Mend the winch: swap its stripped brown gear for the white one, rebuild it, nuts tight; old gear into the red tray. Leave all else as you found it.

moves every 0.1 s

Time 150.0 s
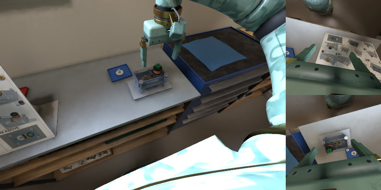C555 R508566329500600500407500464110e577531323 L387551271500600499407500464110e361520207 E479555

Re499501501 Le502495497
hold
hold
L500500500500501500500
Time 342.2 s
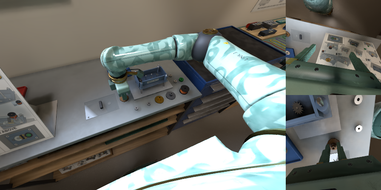C555 R469613323500600500538500407022e541549327 L387549271500600499406500465110e362515206 E479555

R500486499
R497478512499508501500
R491476533499524504500
R485480552499538507500
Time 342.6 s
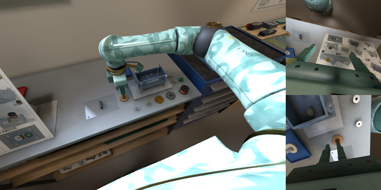C555 R467606329497600500523500403022e541545327 L387549271500600500406500465110e362515206 E479555

R482486561500548509500
R482491565502553510500
R483496566504554510500
R485501558506551509500
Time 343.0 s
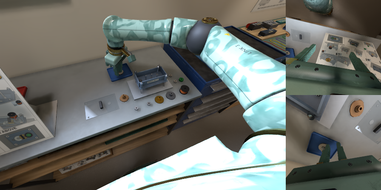C555 R460602356486599507451499413022e535542326 L387549271500600499406500465110e362515206 E479555

R490507543507545507500
R495507525506532505500
R498504510503516502500
hold
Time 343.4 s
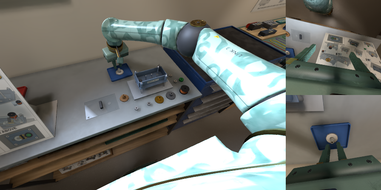C555 R457604368487597520416500445022e528543325 L387549271500600499406500465110e362515206 E479555

hold
hold
R502507501
R503514502501499501500
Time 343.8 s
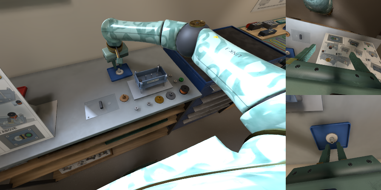C555 R457605369487597520416500445022e528544325 L387549271500600499406500465110e362515206 E479555

R502517502
R501515501
R500509499
hold
